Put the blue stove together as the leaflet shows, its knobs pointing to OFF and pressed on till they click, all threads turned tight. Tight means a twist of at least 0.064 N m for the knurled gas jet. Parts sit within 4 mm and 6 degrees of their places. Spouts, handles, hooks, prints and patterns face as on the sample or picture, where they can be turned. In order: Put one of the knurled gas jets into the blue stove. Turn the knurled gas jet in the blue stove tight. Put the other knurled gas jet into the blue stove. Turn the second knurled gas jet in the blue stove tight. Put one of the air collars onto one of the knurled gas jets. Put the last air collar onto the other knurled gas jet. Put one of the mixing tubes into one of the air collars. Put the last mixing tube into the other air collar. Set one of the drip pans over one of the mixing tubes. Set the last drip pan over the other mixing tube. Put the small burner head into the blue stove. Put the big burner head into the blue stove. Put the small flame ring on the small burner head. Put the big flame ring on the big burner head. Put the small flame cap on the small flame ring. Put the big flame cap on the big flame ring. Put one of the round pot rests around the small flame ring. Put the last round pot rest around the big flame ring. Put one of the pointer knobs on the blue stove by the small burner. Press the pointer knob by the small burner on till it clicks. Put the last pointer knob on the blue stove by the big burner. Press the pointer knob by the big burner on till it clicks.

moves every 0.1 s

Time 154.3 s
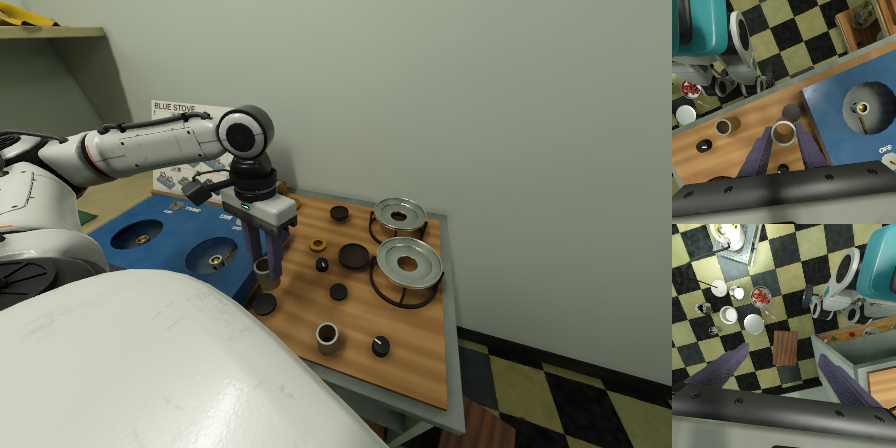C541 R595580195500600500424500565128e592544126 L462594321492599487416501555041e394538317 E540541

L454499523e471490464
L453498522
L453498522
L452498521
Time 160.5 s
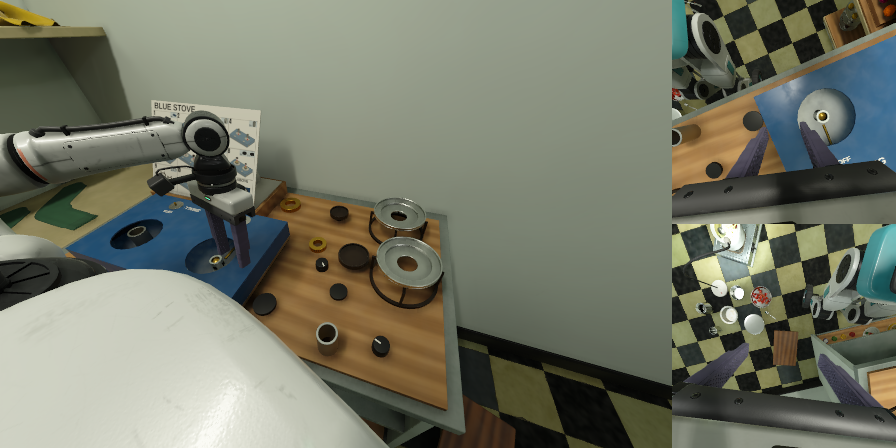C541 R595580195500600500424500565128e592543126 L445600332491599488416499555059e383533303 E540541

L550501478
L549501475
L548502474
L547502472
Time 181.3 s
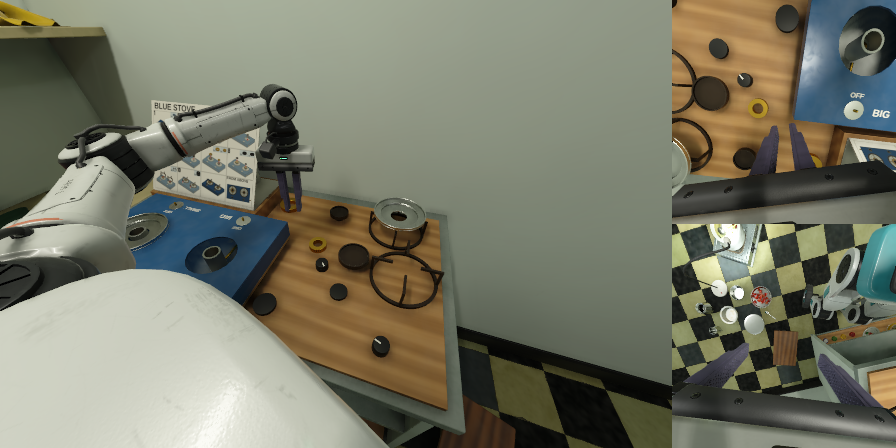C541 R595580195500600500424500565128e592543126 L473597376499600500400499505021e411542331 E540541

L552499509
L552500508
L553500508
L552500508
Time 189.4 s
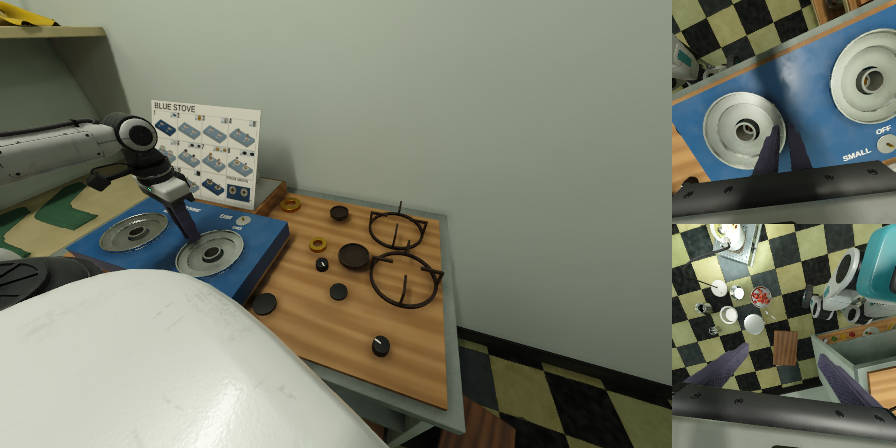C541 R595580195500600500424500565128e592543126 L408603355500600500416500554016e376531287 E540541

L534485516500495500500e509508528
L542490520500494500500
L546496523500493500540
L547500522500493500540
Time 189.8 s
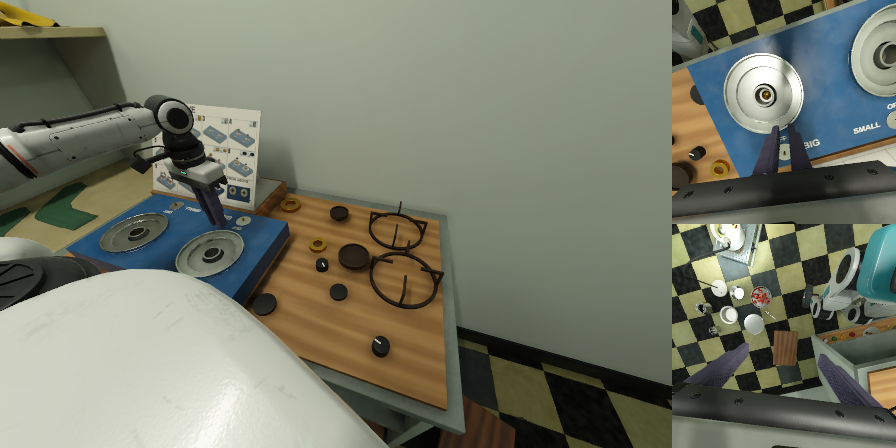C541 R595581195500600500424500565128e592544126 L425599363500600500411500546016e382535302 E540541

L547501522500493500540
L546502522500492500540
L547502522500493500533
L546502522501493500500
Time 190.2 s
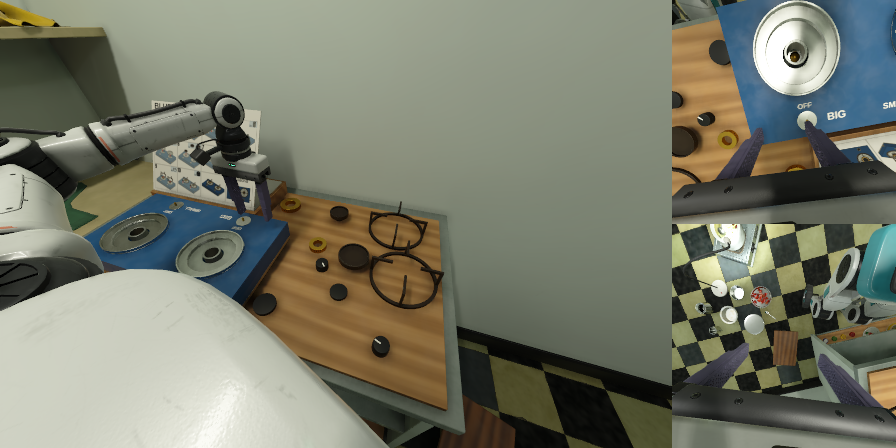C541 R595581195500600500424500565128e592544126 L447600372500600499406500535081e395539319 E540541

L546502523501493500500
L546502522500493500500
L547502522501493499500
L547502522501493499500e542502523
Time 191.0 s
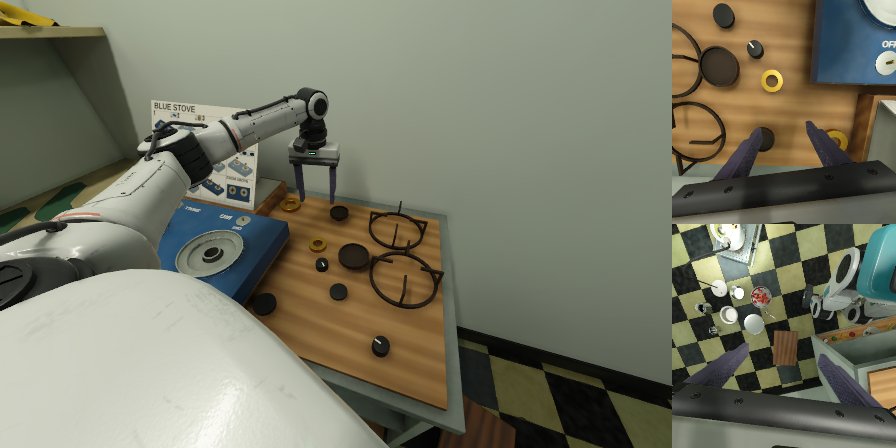C541 R595580195500600500424500565128e592543126 L486601391500600499401500515080e436543340 E540541

L541514520501494500500
L533522516501495499500
L521524511501497499500
L508519506501499500500
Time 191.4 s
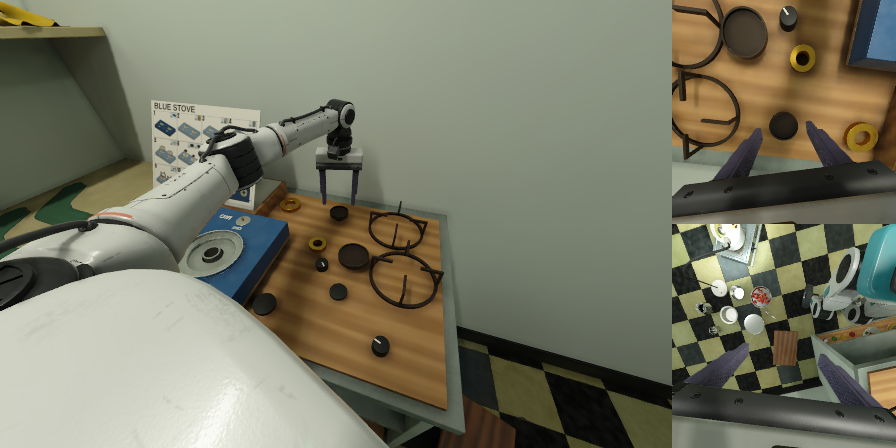C541 R595580195500600500424500565128e592543126 L503610398500600499400500505080e456545341 E540541

L501513502
L500508501
L500504501
hold
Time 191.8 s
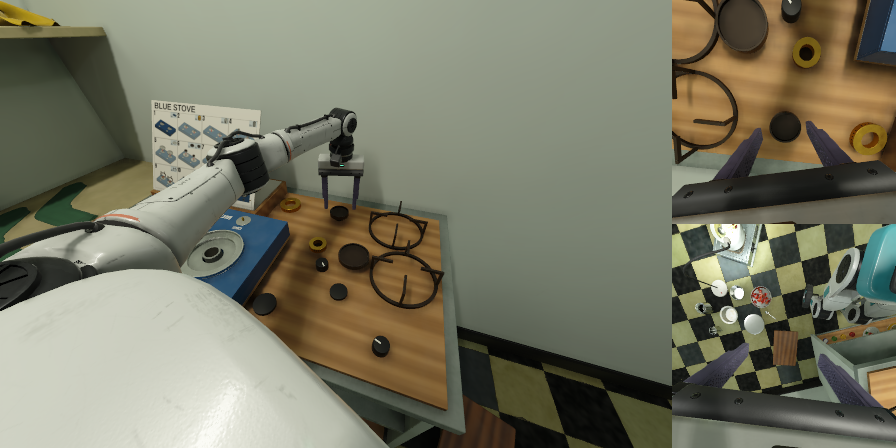C541 R595580195500600500424500565128e592543126 L504614399500600500400500505080e457547341 E540541

hold
hold
L499504500
L498508501
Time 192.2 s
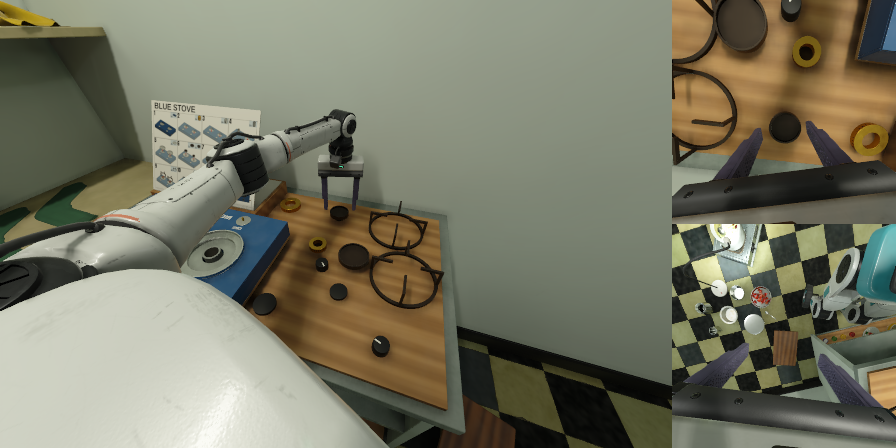C541 R595580195500600500424500565128e592543126 L504615399500600500400500506080e457547341 E540541

L498513502
L499516501
L500514500
L501510500
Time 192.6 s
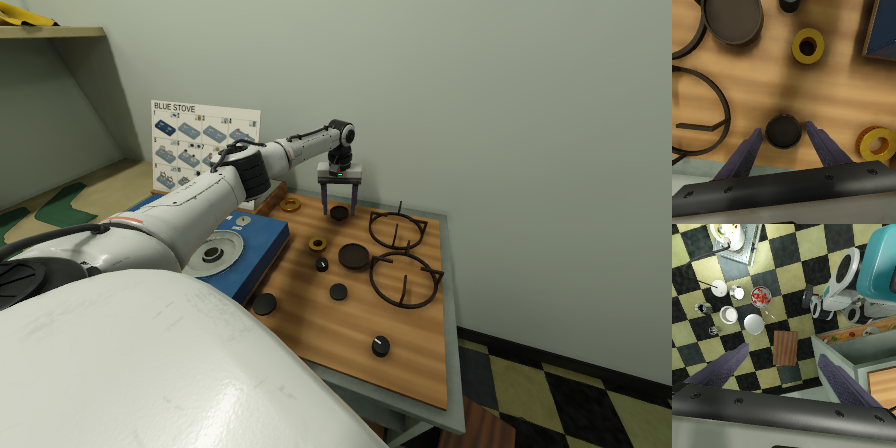C541 R595580195500600500424500565128e592543126 L503621400500600500400500505080e458550340 E540541

hold
L500501500
L499500500500500500460
L499500500500500500460
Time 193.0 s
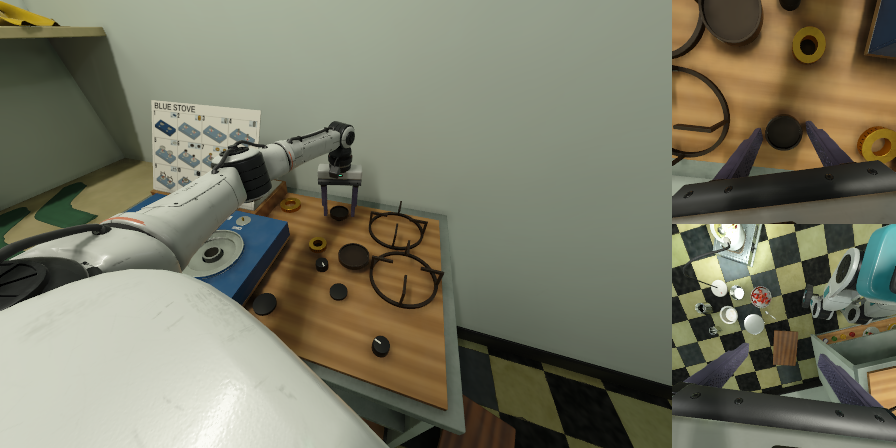C541 R595580195500600500424500565128e592543126 L503622400500600500400500505080e458551340 E540541

L500500500500500500460
hold
hold
L500500500500500500460
L500500500500500500490
L500500500500500500490
L500500500500500500490
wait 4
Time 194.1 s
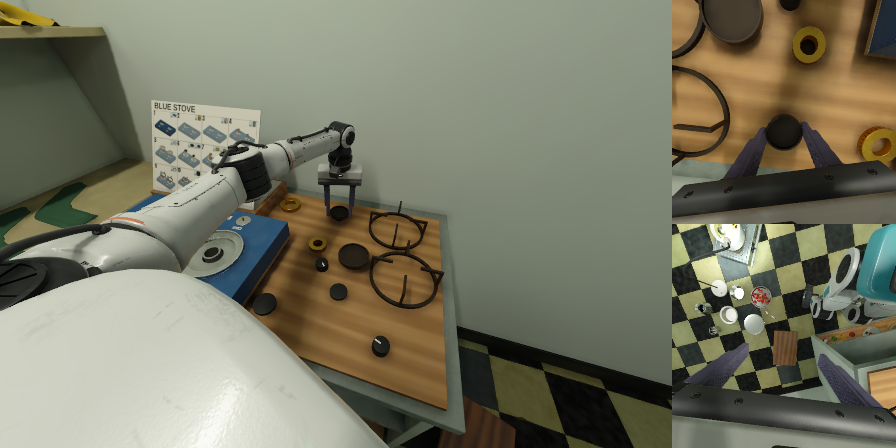C541 R595580195500600500424500565128e592543126 L503622400500600500400500505063e458551340 E540541

L500494500
L500485500
L500471500
L499460499e494479502
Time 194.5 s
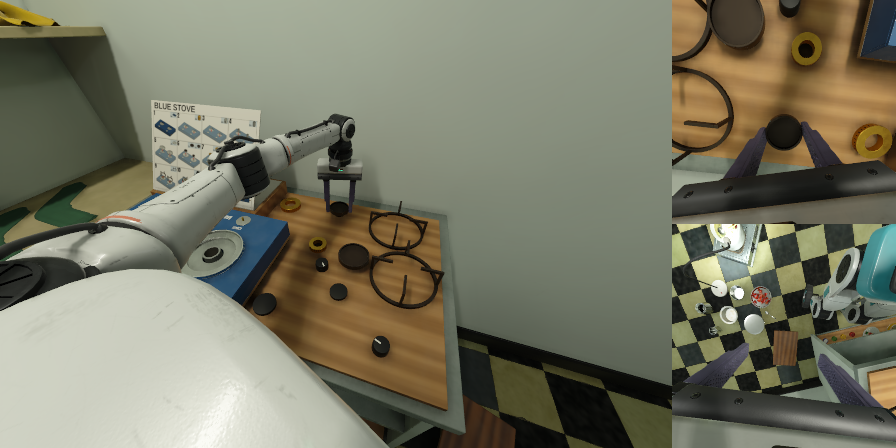C541 R595580195500600500424500565128e592543126 L503615400500600500400500506063e457548340 E540541

L491457496
L480459493
L467471488
L456483483
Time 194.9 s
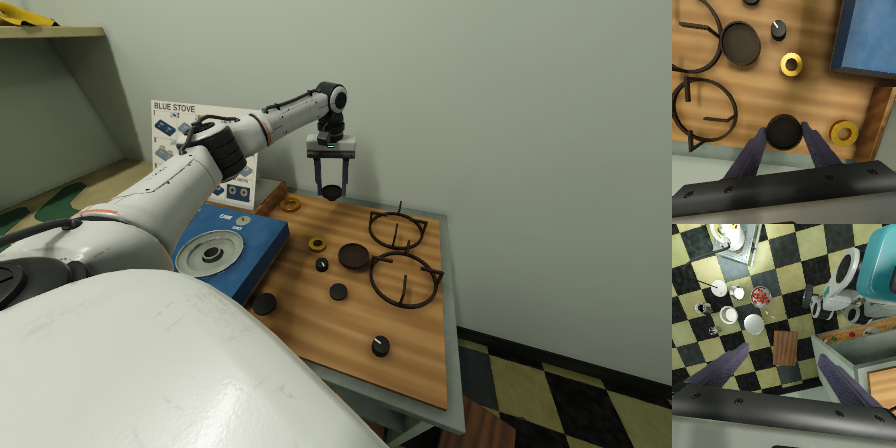C541 R595580195500600500424500565128e592543126 L495598397500600501400500506063e445541341 E540541

L451492481
L451495481
L451498481
L451499481
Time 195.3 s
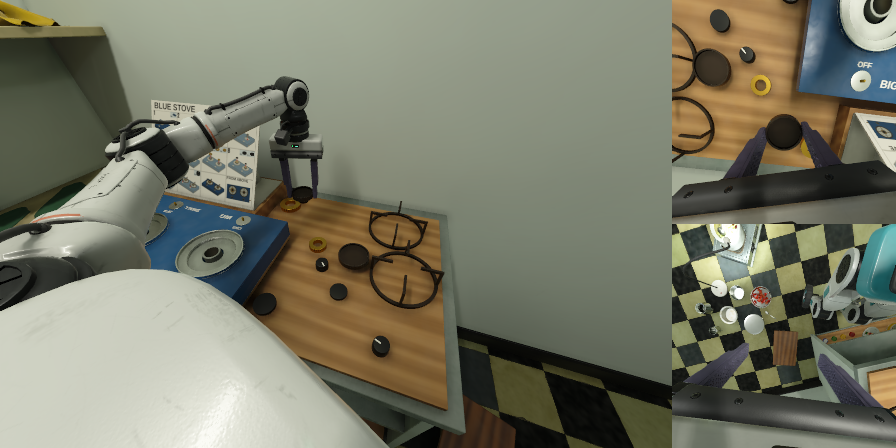C541 R595580195500600500424500565128e592543126 L473596388500600501400500506063e421542336 E540541

L450499481
L450498482
L450499483
L450499484
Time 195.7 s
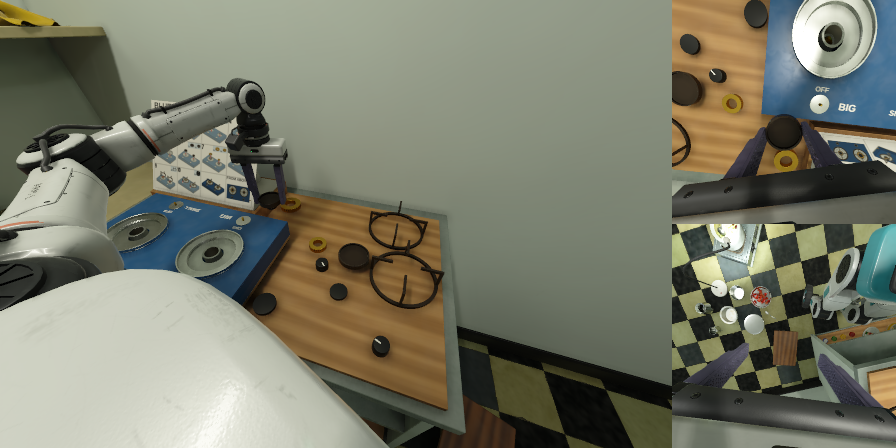C541 R595580195500600500424500565128e592543126 L450595381500600500400500506063e402540325 E540541

L450498485
L450498485
L449498486
L449498488e478495472
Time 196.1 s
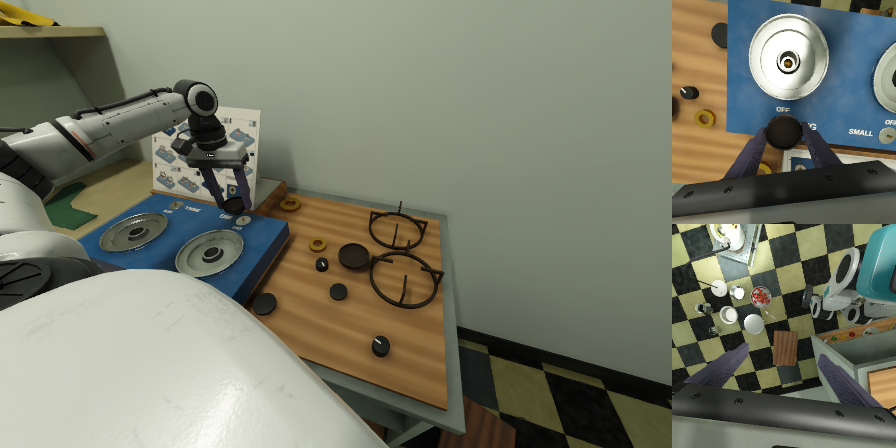C541 R595580195500600500424500565128e592543126 L428595374500600500400500506063e388536311 E540541

L449498489e482497473
L449498489e484497473
L448499489
L448498491
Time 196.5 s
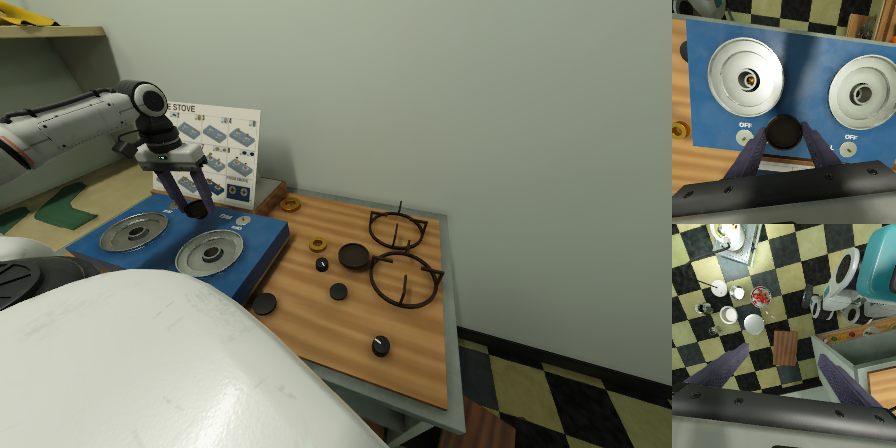C541 R595580195500600500424500565128e592543126 L405594370500600500400500506063e381534299 E540541

L448498492
L448499492
L449499491
L449501491
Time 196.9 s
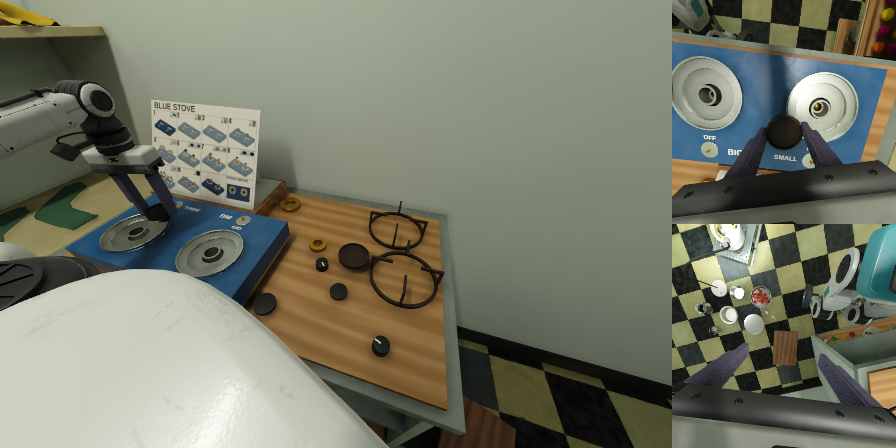C541 R595580195500600500424500565128e592543126 L384594367500600500400500506063e377533291 E540541

L453504492
L459506494
L473508496
L487509498
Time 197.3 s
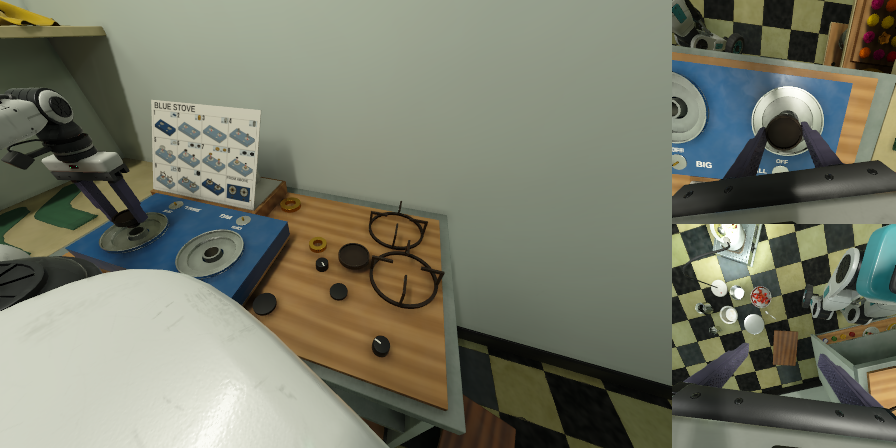C541 R595580195500600500424500565128e592543126 L364596363500600500400500506063e377533289 E540541

L495507499
L499504500
hold
L501500500
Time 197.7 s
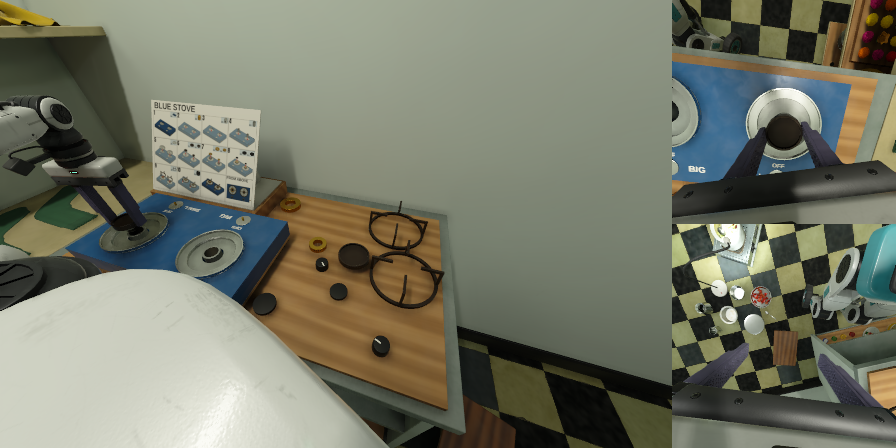C541 R595580195500600500424500565128e592543126 L362599363500600500400500506063e377533289 E540541

hold
L500500500
hold
L501503500e500504500
Re500499501 L501506500
L501506500e499504500
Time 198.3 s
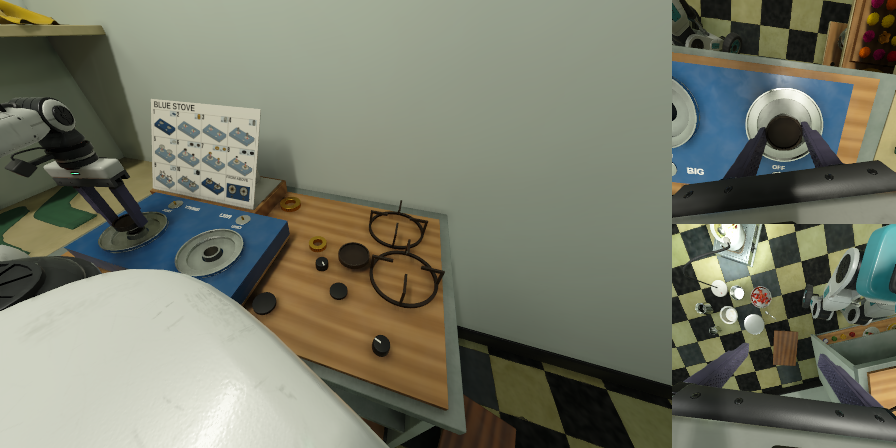C541 R595580195500600500424500565128e592543126 L362600363499600500400499506063e377533289 E540541

L500507501e500504500
L500509501
L499507500
L500504500
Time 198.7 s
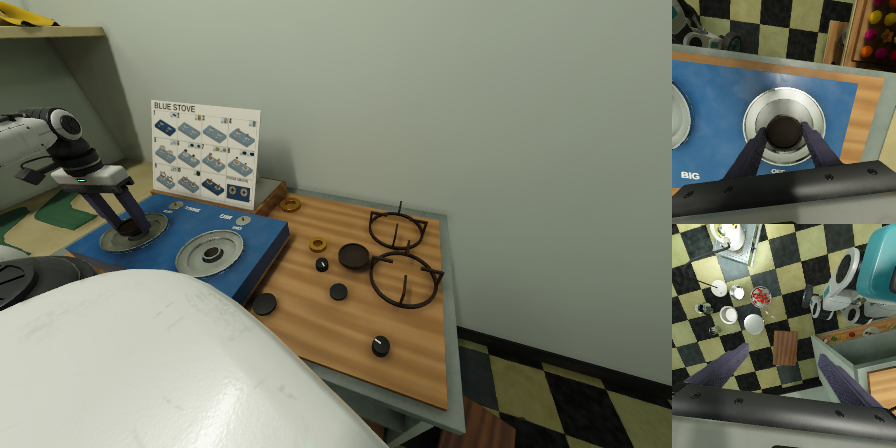C541 R595580195500600500424500565128e592544126 L362604363499600500400499506063e377535289 E540541

hold
hold
L500501500500500500510
L500501500500500500509
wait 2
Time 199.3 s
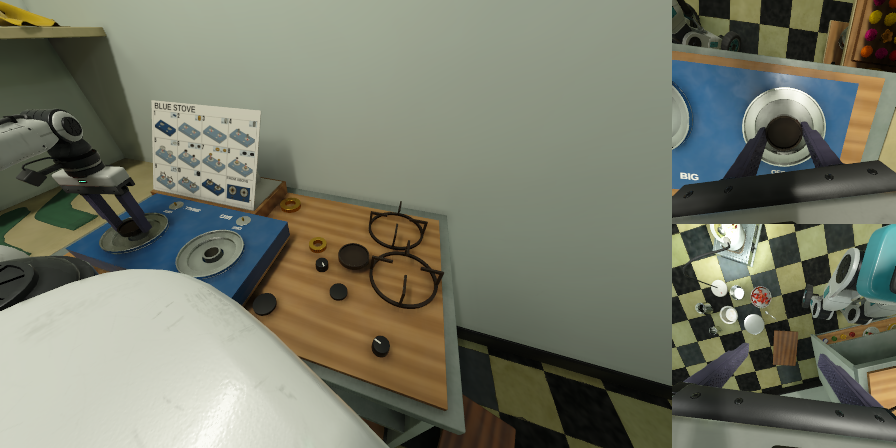C541 R595580195500600500424500565128e592544126 L362604363499600500400499506063e377535290 E540541

hold
hold
L500499500
L500493500
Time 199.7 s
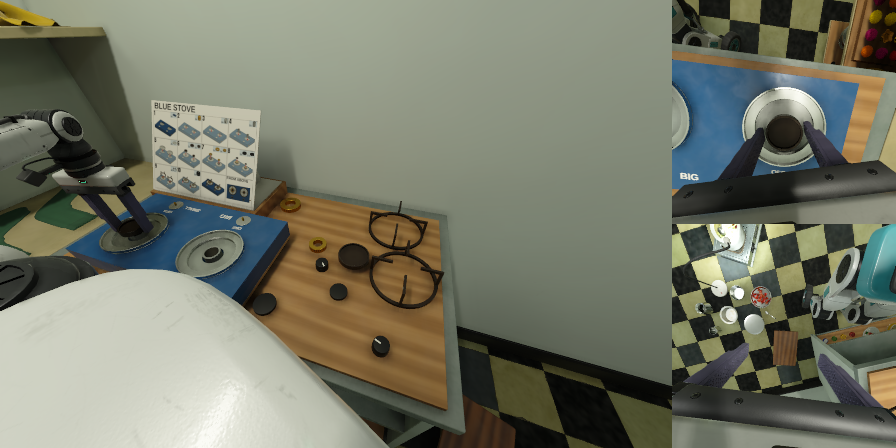C541 R595580195500600500424500565128e592544126 L362604363499600500400499506072e377535289 E540541

L503486499
L516481499500498499500
L530480498500495499500
L542486497500493500500
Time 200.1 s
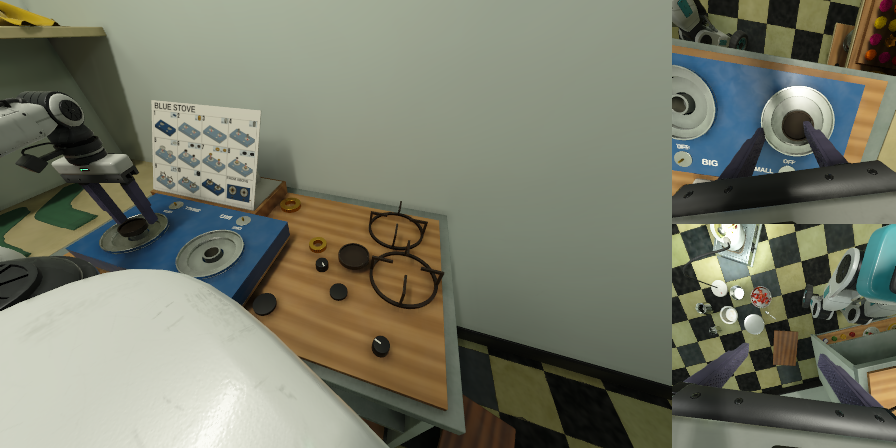C541 R595580195500600500424500565128e592544126 L370597363500600500400500502072e376533288 E540541

L550493496500492500530
L554499496499492500500
L554503497499492499500
L554504497500492499500
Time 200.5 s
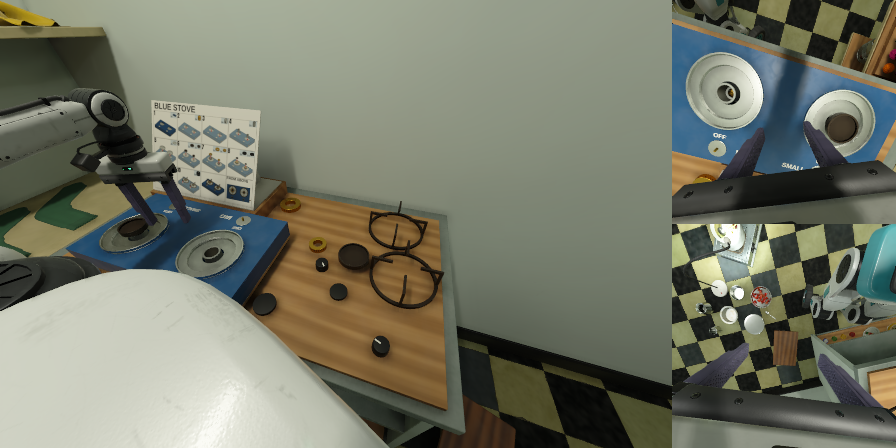C541 R595580195500600500424500565128e592544126 L395596361499600500401499488082e376533288 E540541

L554504497500492499500e504505513
L554504496500492499500
L554504497500492499500
L554504497500492499500
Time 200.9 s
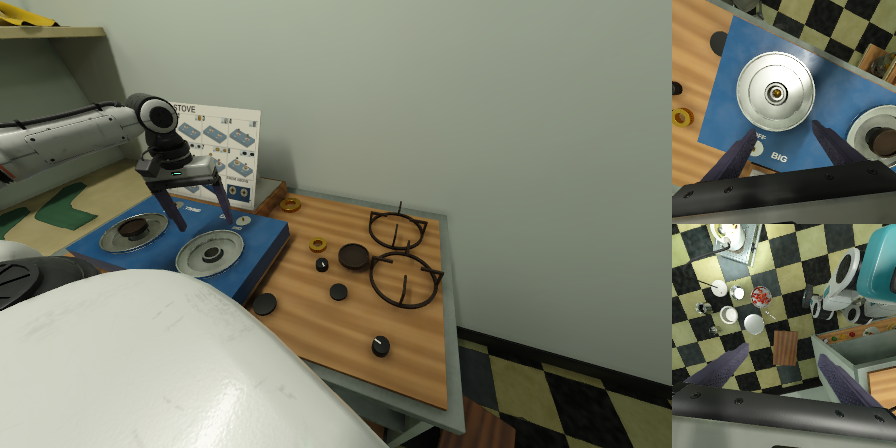C541 R595580195500600500424500565128e592544126 L417598359499600501403499477102e379534294 E540541

L554505496499492499500
L554504496499492499500
L553504497500492500500
L553504497500492500500
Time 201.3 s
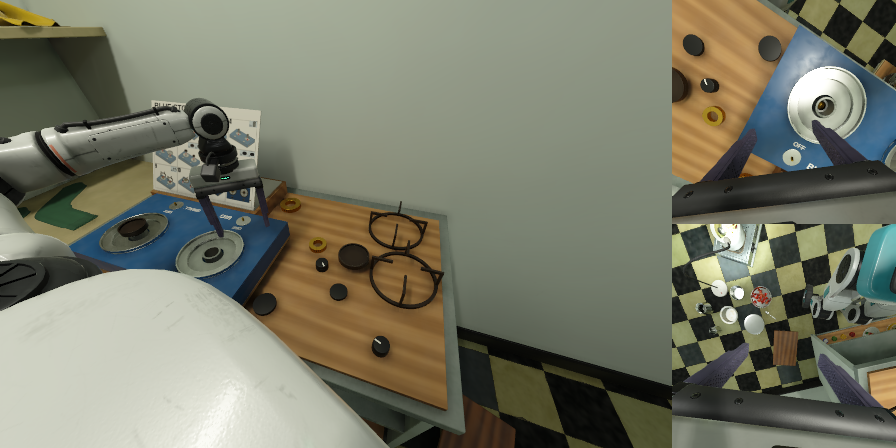C541 R595581195500600500424500565128e592544126 L441600357499600500406499465102e386536307 E540541

L554504497500492499500
L554504497500492499500
L554504496500492499500
L553504496500492499500
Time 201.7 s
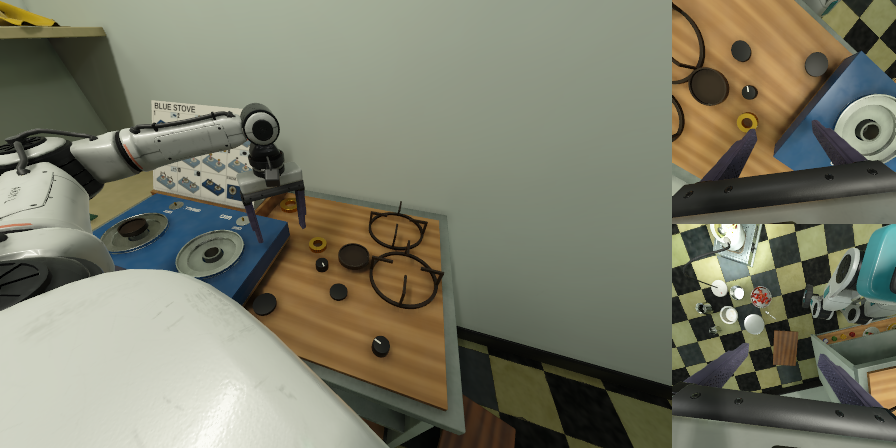C541 R595581195500600500424500565128e592544126 L468602355500600500412499453102e398540322 E540541

L553504497500492500500e538506530
L554504497501491500500
L554504497501492499500
L553507496500492499500
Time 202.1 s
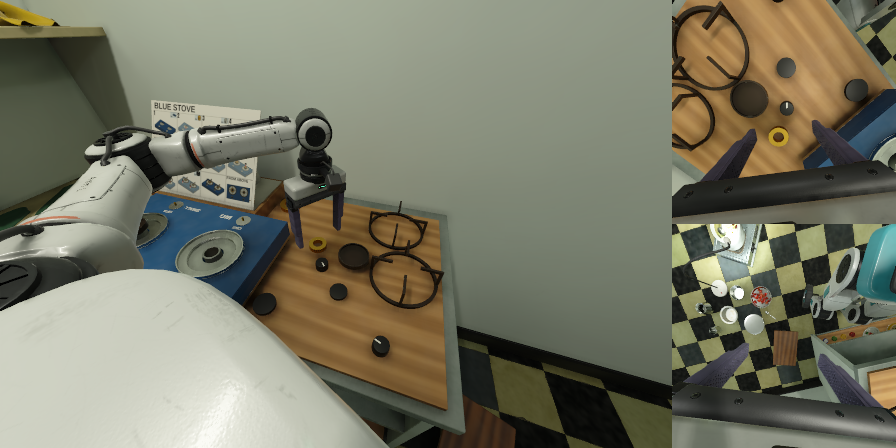C541 R595580195500600500424500565128e592544126 L492603353499600500419499442102e417543334 E540541

L552510497500492499500
L547514497500493499500
L539518497500494499500
L524517499
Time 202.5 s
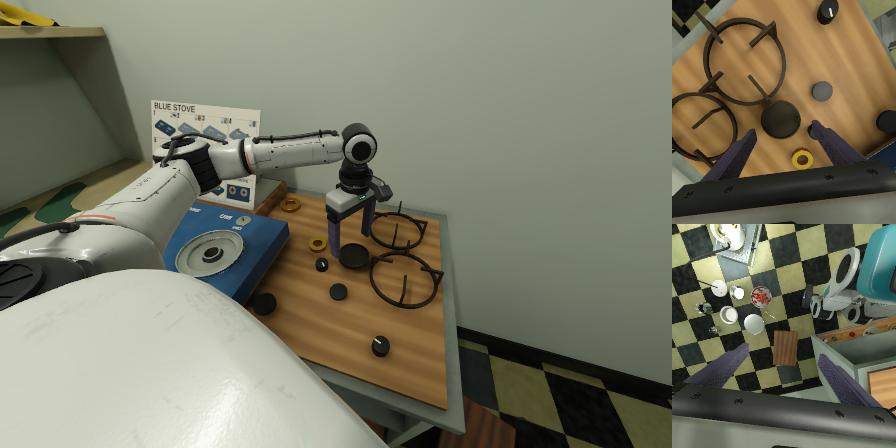C541 R595580195500600500424500565128e592544126 L511610352500600499425499434102e436547340 E540541

L510514500501499500500
L503510500
L501506500
L500502500500500499500
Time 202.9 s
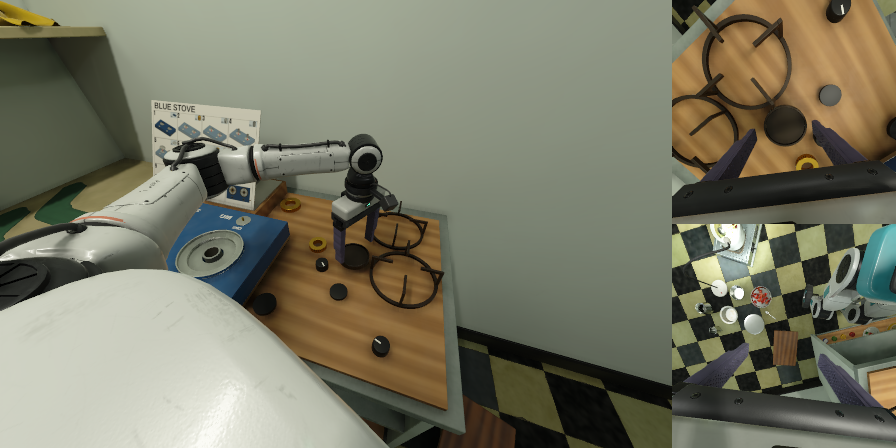C541 R595580195500600500424500565128e592544126 L513614352500600500425500433102e439549340 E540541

hold
L499500500
hold
hold
L500503499
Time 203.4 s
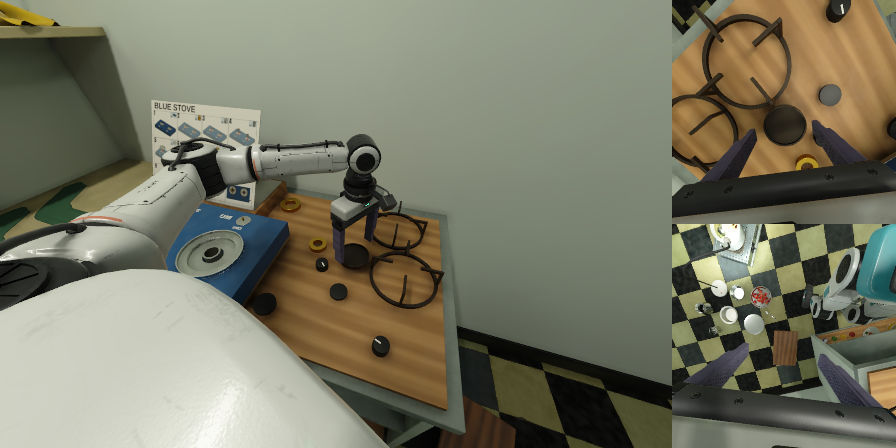C541 R595580195500600500424500565128e592544126 L512614352500600500425500433102e438549340 E540541

L499508498
L499513499
L499516499
L500515499
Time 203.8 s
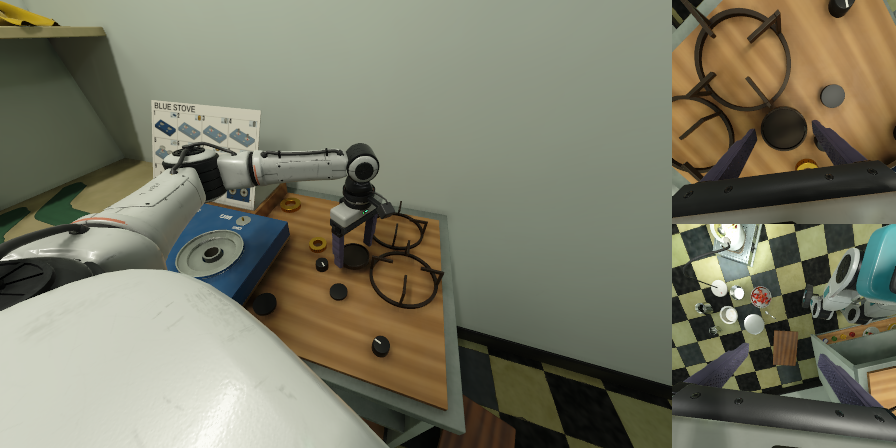C541 R595580195500600500424500565128e592544126 L512618351500600500426500433102e438551339 E540541

L500510500
L500504500
hold
L500500500
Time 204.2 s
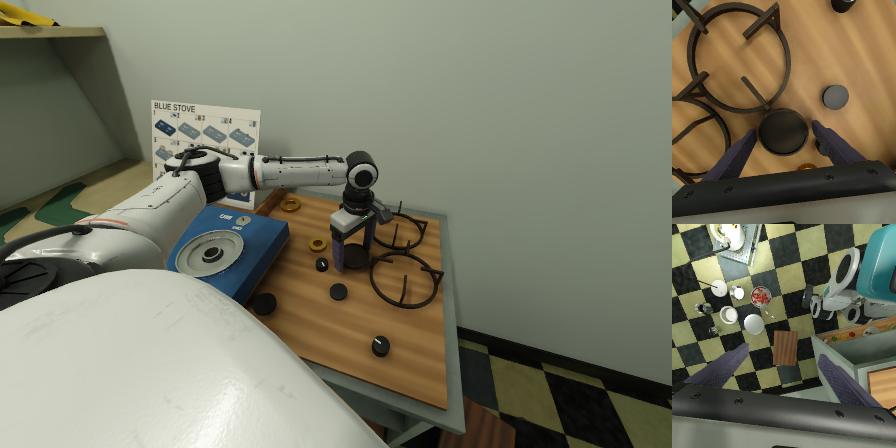C541 R595580195500600500424500565128e592544126 L512622351500600500425500433102e438552339 E540541

L500500500500500500460
L500500500500500500460
L500500500500500500460
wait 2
L500500500500500500460
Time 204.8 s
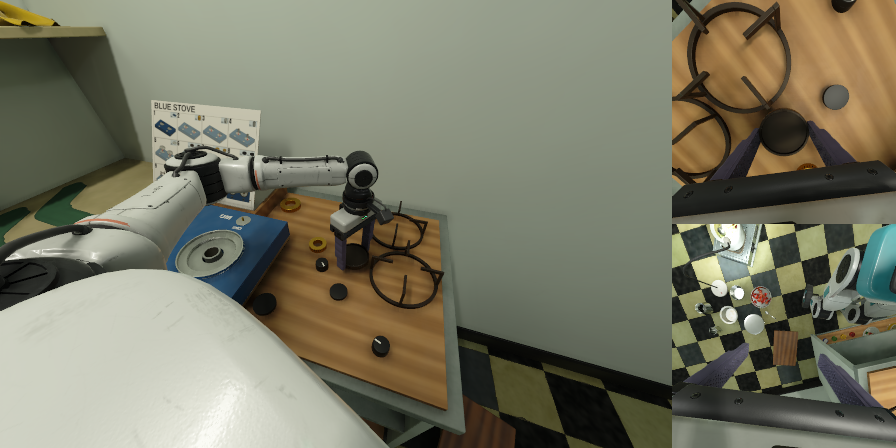C541 R595580195500600500424500565128e592544126 L512622351500600500425500433085e438552339 E540541

L500500500500500500490
L500500500500500500490
L500500500500500500490
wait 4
L500494500e500494501
L500486500
L500472500
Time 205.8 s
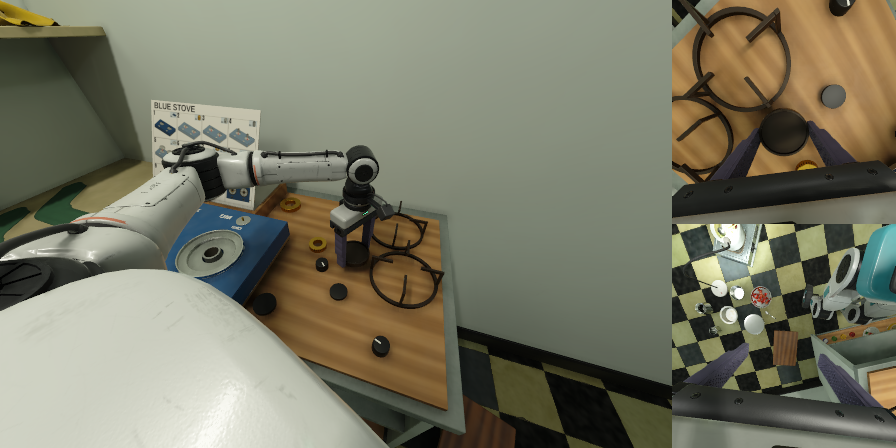C541 R595580195500600500424500565128e592544126 L512618351500600500425500433085e438550340 E540541

L496461499
L482460499
L466468497
L455478496
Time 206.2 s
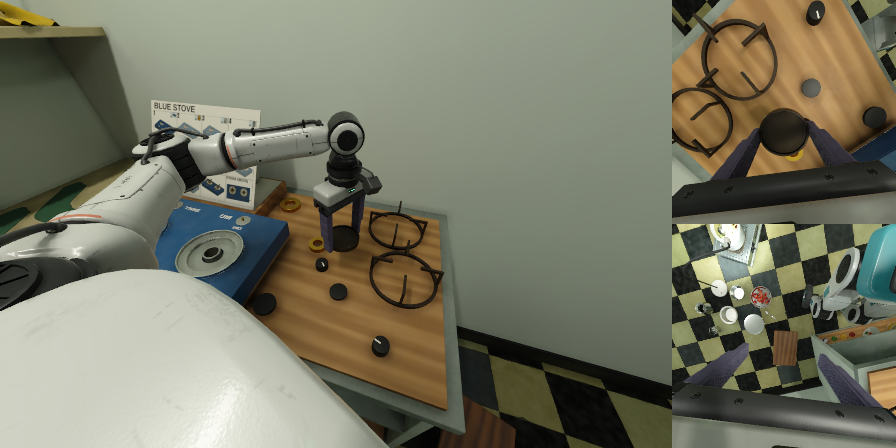C541 R595580195500600500424500565128e592544126 L502602350501600501425501433085e430545339 E540541

L450485495
L449491495
L449493495
L448494495
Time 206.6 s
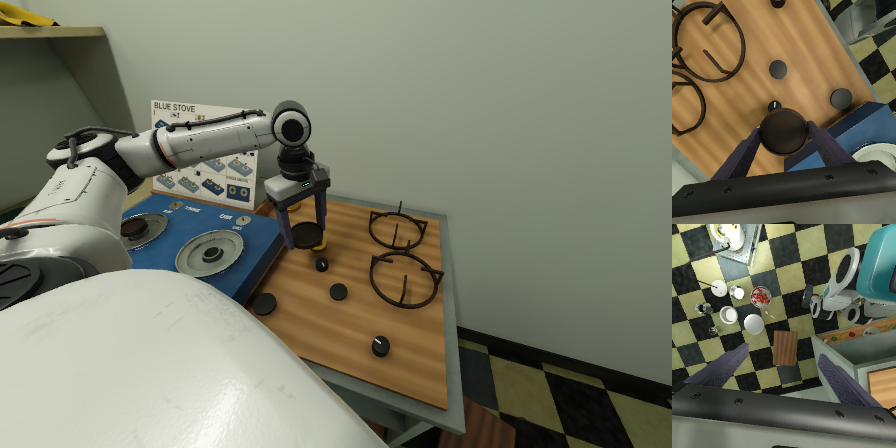C541 R595580195500600500424500565128e592544126 L479599348501600500425501433085e409541330 E540541

L448494495
L449494495
L448495495
L448495495
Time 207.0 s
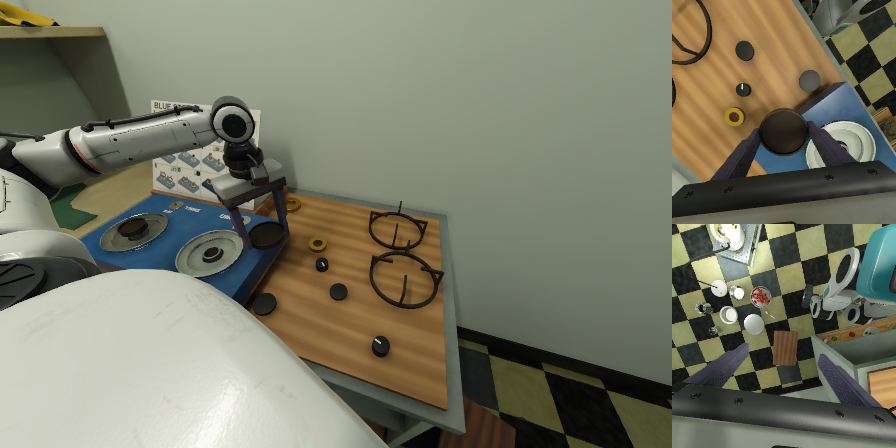C541 R595580195500600500424500565128e592544126 L455596346501600500425501433085e391537314 E540541

L449494495e472493460
L449495495e476498460
L449497495e479498459
L452500496
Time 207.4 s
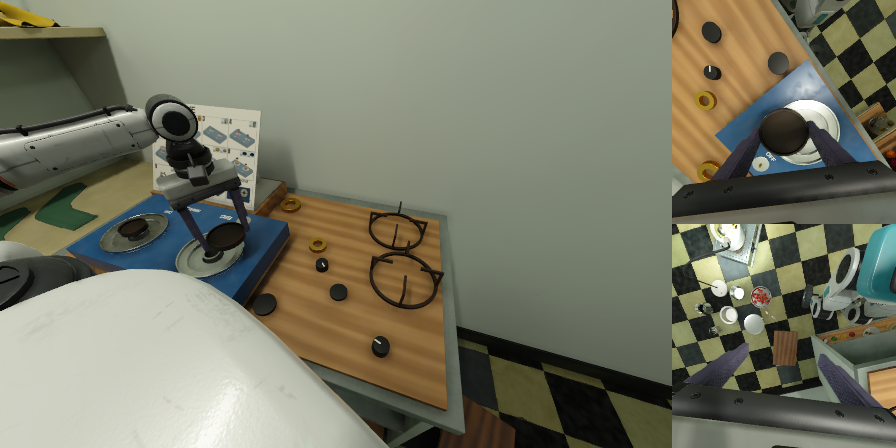C541 R595581195500600500424500565128e592544126 L432596345501600500425501433085e379536295 E540541

L458503496
L472506497
L486507499
L495506499
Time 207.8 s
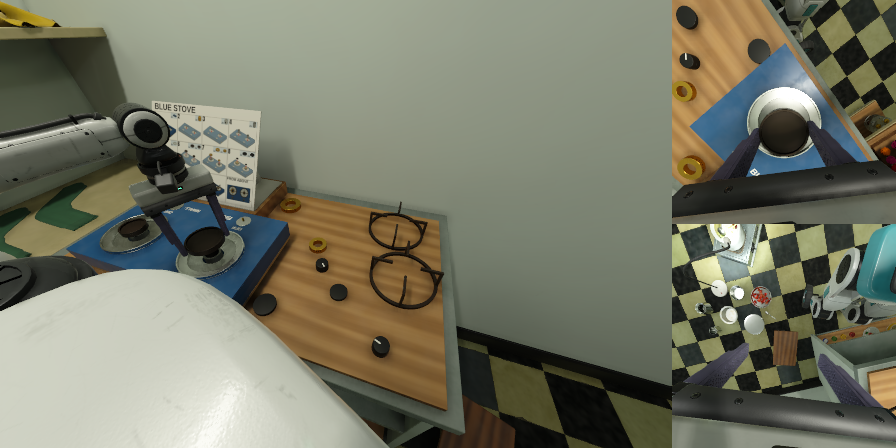C541 R595581195500600500424500565128e592544126 L422599344500600500425500433085e375534285 E540541

L499504500
L500502500
hold
hold
hold
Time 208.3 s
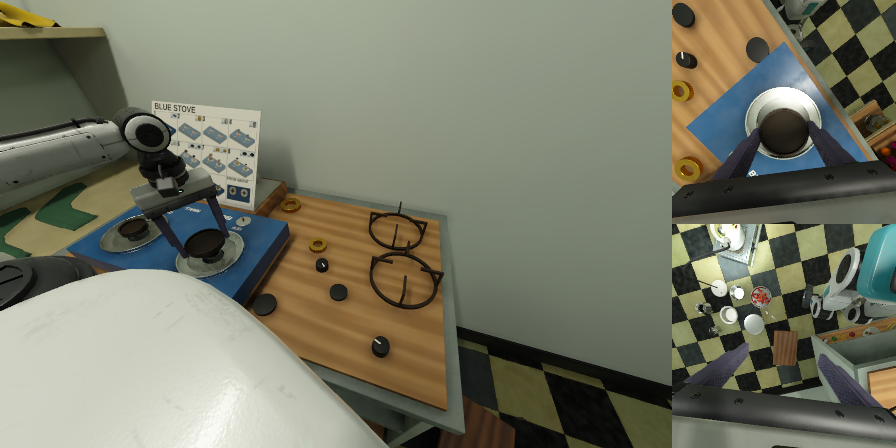C541 R595581195500600500424500565128e592544126 L422600343500600500425500433085e375534284 E540541

L501502501
L501505501
L501506500
L501507500
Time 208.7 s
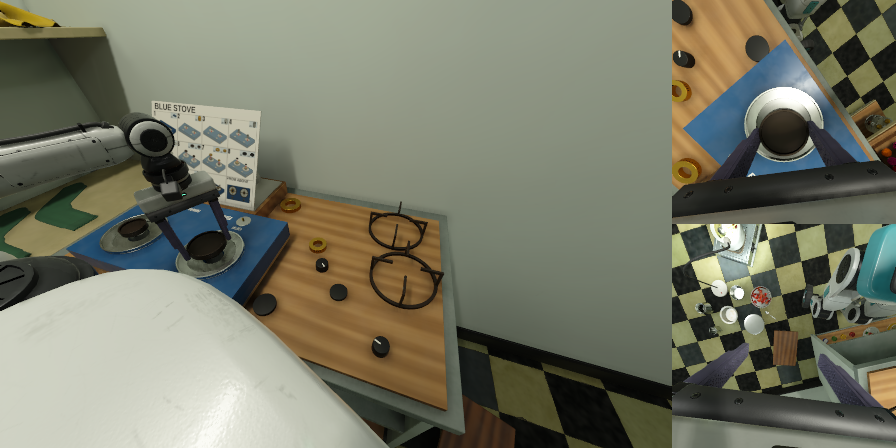C541 R595581195500600500424500565128e592544126 L422602344500600500425500433085e375534285 E540541

L500508500
L500508500
L500504500
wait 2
L500500500500500500510
L500500500500500500509
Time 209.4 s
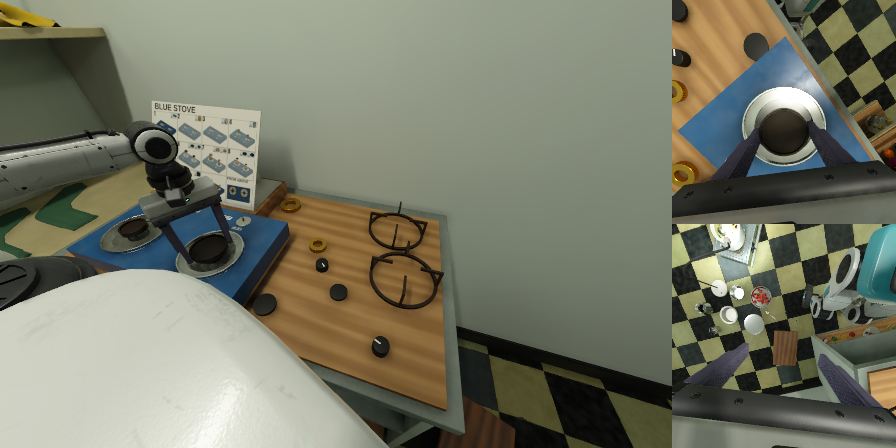C541 R595581195500600500424500565128e592544126 L422605344500600500425500433085e375534285 E540541

hold
hold
hold
hold
L500497500
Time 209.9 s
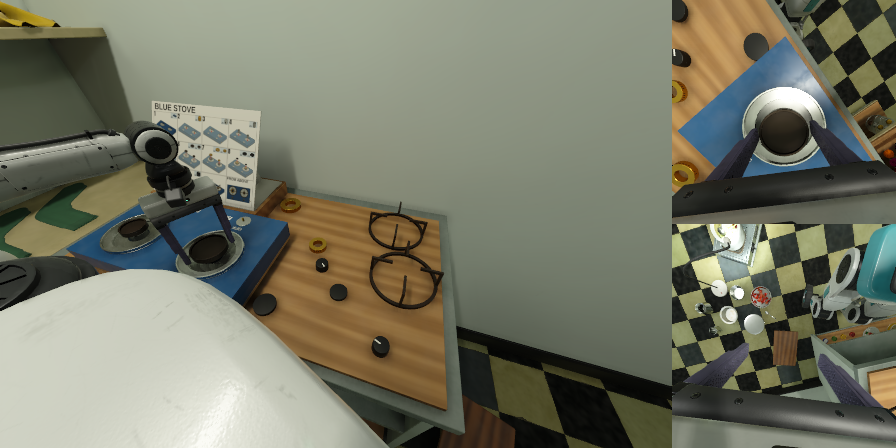C541 R595581195500600500424500565128e592544126 L422605344500600500425500433094e375534285 E540541

L500490500
L507483502
L519478507
L533481512
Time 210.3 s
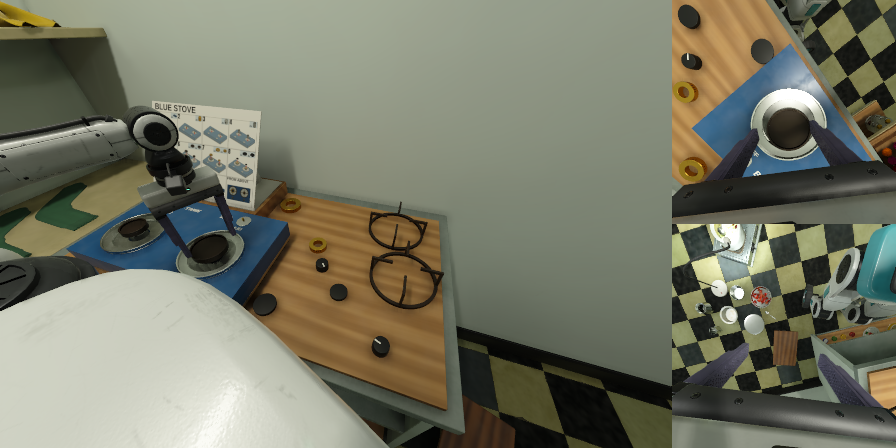C541 R595581195500600500424500565128e592544126 L426598345500600500425500433094e376534289 E540541

L544490516e518508544
L549499518500500500475
L551503519
L551505518
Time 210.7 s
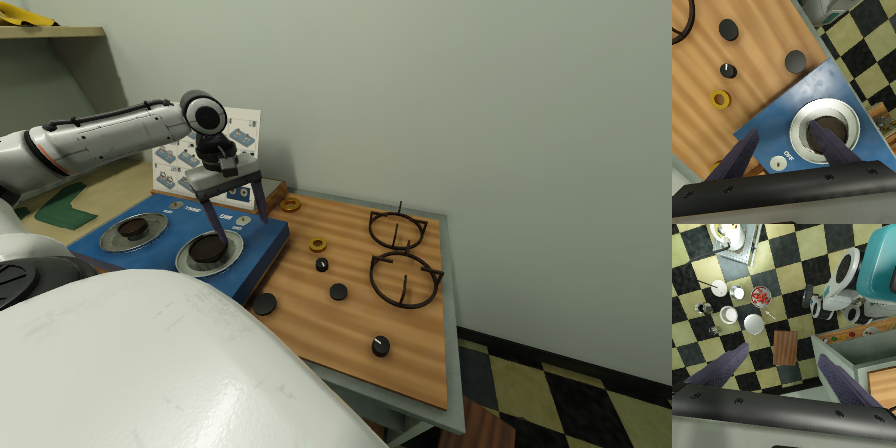C541 R595580195500600500424500565128e592544126 L444595352500600500425500433094e387536309 E540541

L550506518
L550507519
L550508519
L549512518
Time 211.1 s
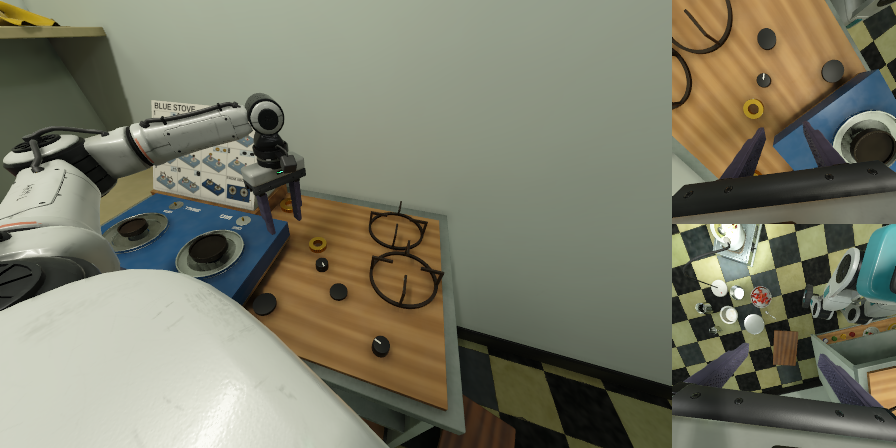C541 R595580195500600500424500565128e592544126 L470599361500600500426499433069e404541326 E540541

L547518517
L538526514e533508518
L522535509e519507509
L509534504
